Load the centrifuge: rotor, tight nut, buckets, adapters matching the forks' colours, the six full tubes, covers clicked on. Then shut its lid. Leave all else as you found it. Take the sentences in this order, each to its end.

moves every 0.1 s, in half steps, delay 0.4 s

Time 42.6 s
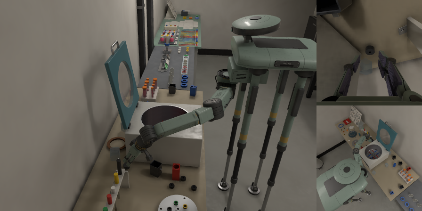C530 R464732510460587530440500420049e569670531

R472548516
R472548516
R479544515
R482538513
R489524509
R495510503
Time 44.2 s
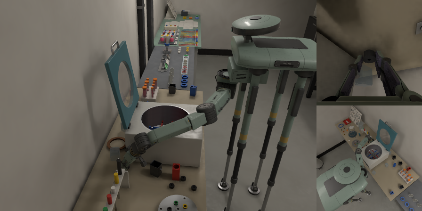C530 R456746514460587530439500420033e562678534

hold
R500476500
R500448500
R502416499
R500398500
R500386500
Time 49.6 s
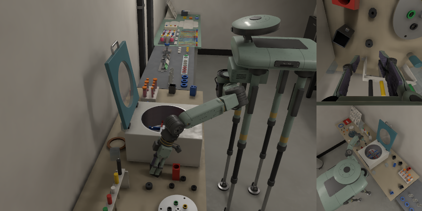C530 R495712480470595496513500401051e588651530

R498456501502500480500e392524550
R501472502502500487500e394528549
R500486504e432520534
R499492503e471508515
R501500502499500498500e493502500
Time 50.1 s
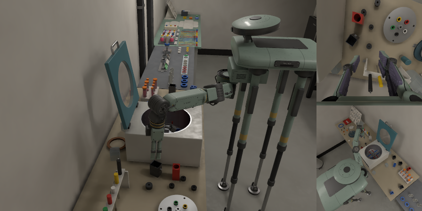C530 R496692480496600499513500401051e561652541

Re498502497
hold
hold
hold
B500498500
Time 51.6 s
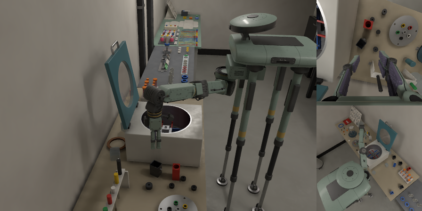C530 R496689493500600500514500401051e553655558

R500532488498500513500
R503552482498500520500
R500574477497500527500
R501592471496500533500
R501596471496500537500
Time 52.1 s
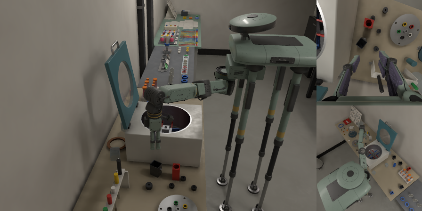C530 R496693492497600499514499401048e562653553

R500598469495500538500
R502600468495500538500
R501588471497500534500
R503574477497500527500
R501552486497500518500
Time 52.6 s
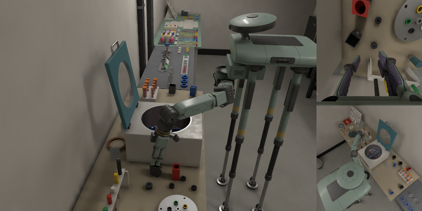C530 R496715485469595496513500401048e588659541

R500528493
R501510497
R500504500
hold
hold
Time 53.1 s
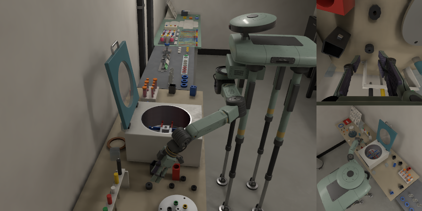C530 R496732480451587494513500401048e599671537

hold
hold
hold
R499500498
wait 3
R490518499
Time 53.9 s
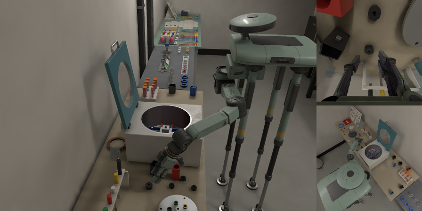C530 R496732480451587494513500401048e599671537

R480536498
R474548499
R473548497
R475544496
R477538497
R487522498
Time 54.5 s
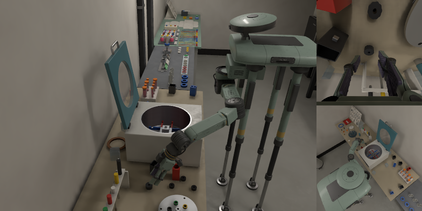C530 R493737480451587494513500401048e595675536

R497508499
hold
R502500499500500500473
hold
hold
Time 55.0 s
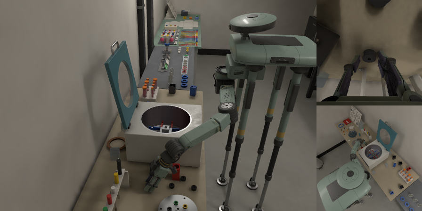C530 R488746479451587494513500401048e590680537

hold
hold
hold
hold
hold
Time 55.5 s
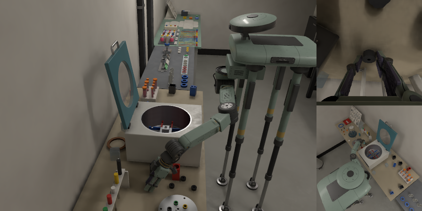C530 R488746479451587494513500401033e590680537

hold
hold
R500484500
R500468500
R497458499
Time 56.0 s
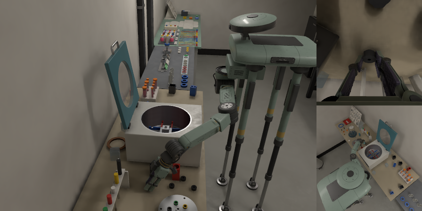C530 R488746479451587494513500401032e590680537

R497464499
R497490499
R500520500
R500528500
R500516500
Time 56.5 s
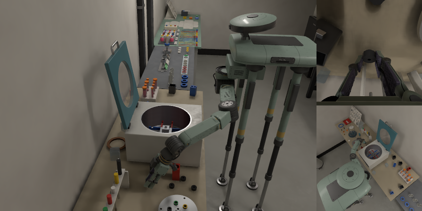C530 R488739479451587494513500401032e590676537

R500504500
R500502500
hold
hold
hold
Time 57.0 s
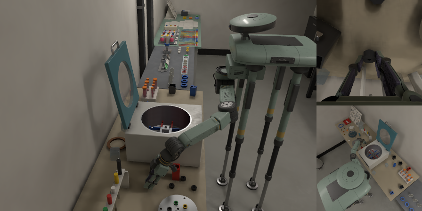C530 R488743479451587494513500401032e589678537

R500514500
R501526502
R501522502
hold
hold
hold
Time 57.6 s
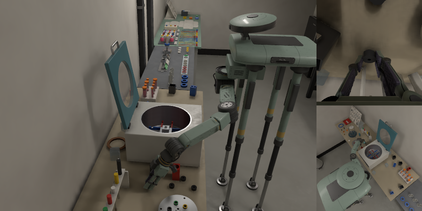C530 R488746479451587494513501401032e589680537

R500502500500500500519
hold
hold
R500500500
hold
hold
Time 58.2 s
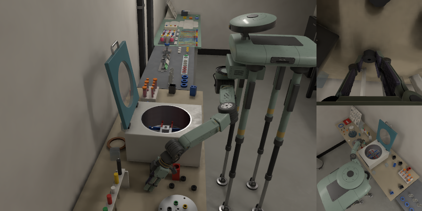C530 R488747479450587494513500401037e590680537

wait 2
R510482501
R523460503
R530432503
R533418504501500497500
R542412501502500492500
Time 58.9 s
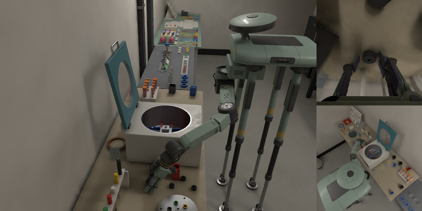C530 R488747479450587494513500401051e591679537

R554416496504500484500
R563420493505500476500
R569426491505500474500
R574428491504500472500
R575428493504500472500
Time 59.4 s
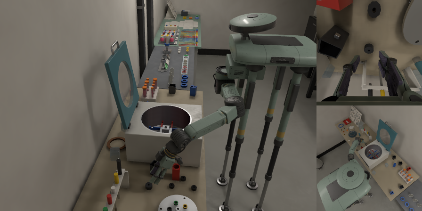C530 R497728480454589494514500401051e598666538

R575428493504500472500
R572430492504502472500
R574428491504502472500e473484509
R569432491504500472500e469496507
R559446493505500476500e470502504
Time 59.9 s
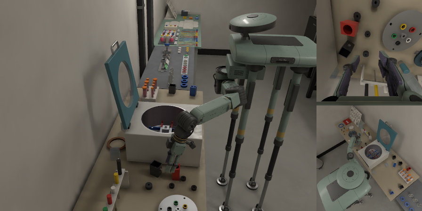C530 R516708477475597497514500401051e597653541

R542460496504500484500e472502503
R524480497503500489500
R509494499
hold
hold
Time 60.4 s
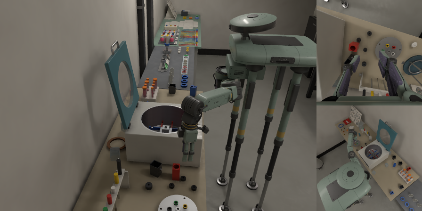C530 R533691475497600500513500401051e590651543

hold
hold
hold
R499502498
hold
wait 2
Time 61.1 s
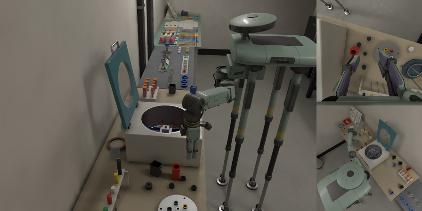C530 R535689475500600500513500401051e589651543

hold
Re505510497
hold
Re503520493
hold
hold
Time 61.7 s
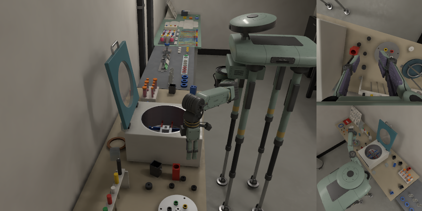C530 R535690475500600500513500401051e589652543

hold
hold
B498503500
B494509500
B490517500
B486523500
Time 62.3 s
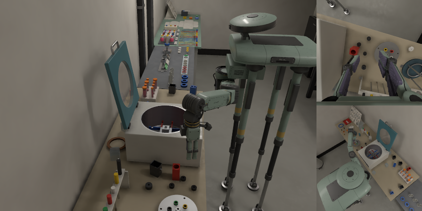C530 R535690475500600500513500401051e589654542

B482529500
B478534501
B475538501
B474541501
B473542500
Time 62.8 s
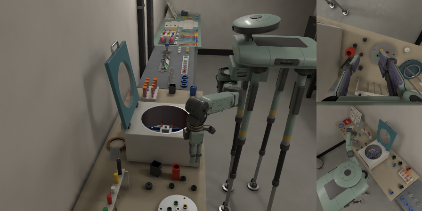C530 R539690465500600500513500401051e593654532

B473542500
B474541500
B476538500
B479534501
B482529501
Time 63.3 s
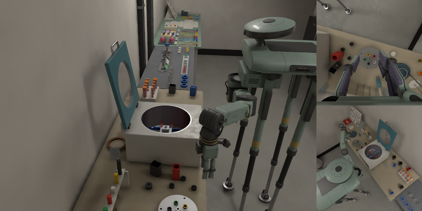C530 R550690442500600500514500401051e604654510

B485523500
B488517500
B493510500
hold
hold
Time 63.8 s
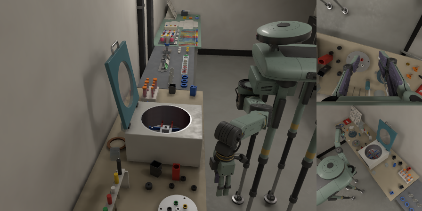C530 R559690423500600500514500401051e613654491

hold
hold
hold
R484508512500508500497
R469516526500516500500
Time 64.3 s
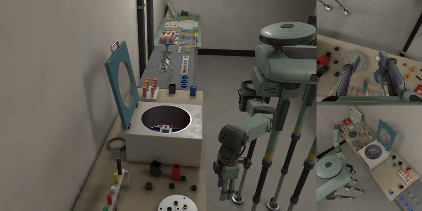C530 R560690421500600500514500401051e614654488

R451526539500524500500
R439532546500530500500
R429538554500536500500
R429538554500536500500
R429538556501538502500
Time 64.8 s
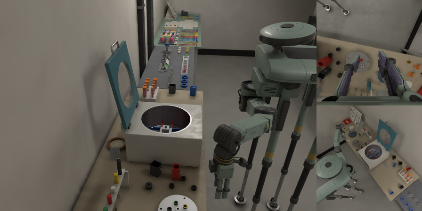C530 R555693426500600500504500400048e615655488

R427538557501538502500
R429536554500536500500
R429536554500536500500
R429536554501536502500
R427538557501536502500
